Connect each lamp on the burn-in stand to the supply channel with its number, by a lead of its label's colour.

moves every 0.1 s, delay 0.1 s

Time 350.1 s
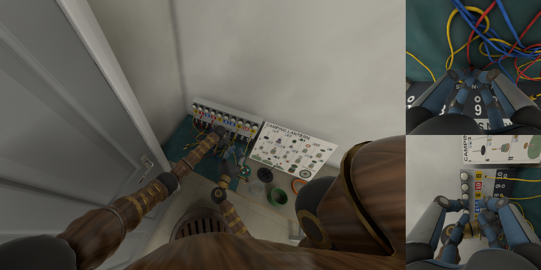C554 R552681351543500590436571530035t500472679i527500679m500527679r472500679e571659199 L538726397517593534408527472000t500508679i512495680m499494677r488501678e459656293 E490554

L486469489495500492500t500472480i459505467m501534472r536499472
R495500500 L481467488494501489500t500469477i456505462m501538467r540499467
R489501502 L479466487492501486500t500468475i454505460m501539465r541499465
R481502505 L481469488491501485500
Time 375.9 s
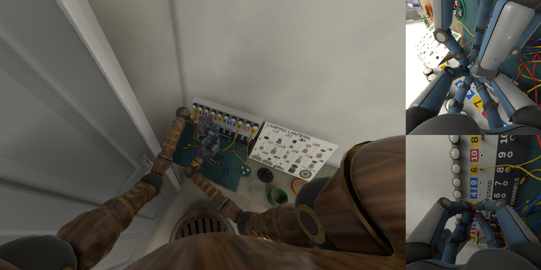C554 R524694383559484579449569551011t500483676i514500675m500514675r487499674e553675255 L525689391575566499440567457000t500508679i516498679m503495677r491498679e443658292 E490554

Rt500492504i508500504r491501505 L500499499500499500500
Rt500496502i501500501m500502501r497501502
Rt500501500i497500499m500497499r501501500 L499499498
Rt500504499i495500498
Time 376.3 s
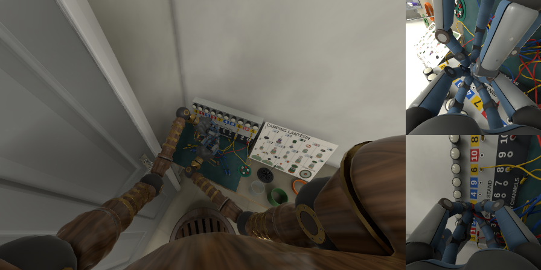C554 R524694383559485579449569551013t500482677i515500676m500515676r487499675e553675255 L525689391575566500440567456000t500508679i516498679m503495677r491498679e443658292 E490554

Rt500498502i505500503m500504503r492501504
Rt500501502i506500503m500506503
hold
Rt500504501
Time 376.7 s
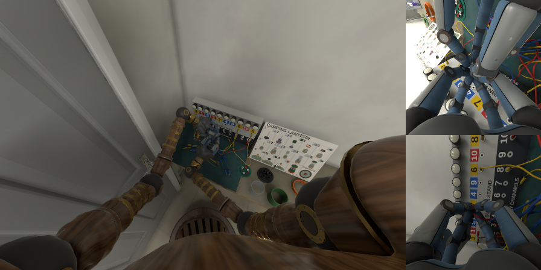C554 R524694382559485579449569551014t500483679i518500678m500518678r485499676e553675255 L525689391575566500440567456000t500508679i516498679m503495677r491498679e443658292 E490554

Rt500505500
Rt500505500
Rt500505496i493500496m500493496r502501499
Rt500512491i481500489m500481489r514501492
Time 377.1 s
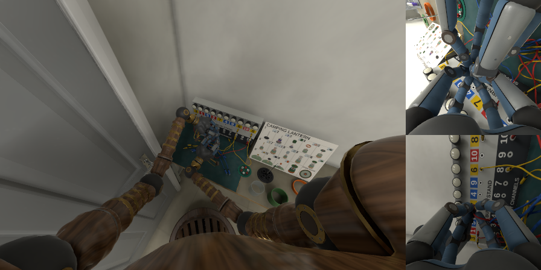C554 R524694382559485579449569551011t500488680i519500679m500519679r484499676e553675255 L524689391575566500440567456000t500508679i516498679m504495677r491498679e442658292 E490554

Rt500519487i472500482m500472482r524501485
Rt500519488m500474483r523501485
Rm500474483r522501485
Rt500515490i484501489m500478485r517501488
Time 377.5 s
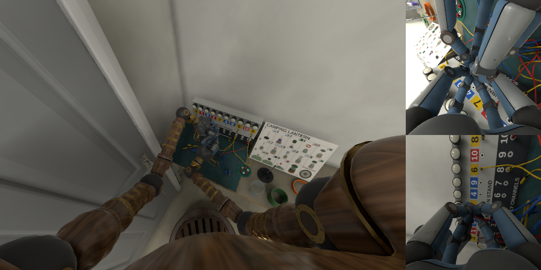C554 R524693382559484579449569551001t500493676i509499673m500513676r490499674e553675255 L525690391575566500440567456000t500508679i516498679m504495677r491498679e443658292 E490554

Rt500514490i482501488m500476484r518501487
Rt500515490i481501487m500475483r519501487
hold
Rm500474482r520501486
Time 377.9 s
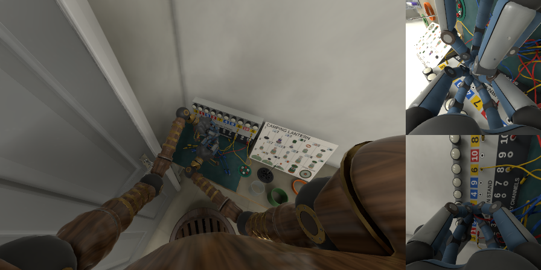C554 R524693382559484579449569551001t500493676i509499673m500513676r490499674e552675255 L525690391575566500440567456000t500508679i516498679m504495677r491498679e443658292 E490554

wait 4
Lt500472479i459502468m496536469r540502466
Lt500487489i475502483m496517485r522502483
Lt500506498i496502496m496494498r498502496
Lt500512500i504502500m497484502r489501500
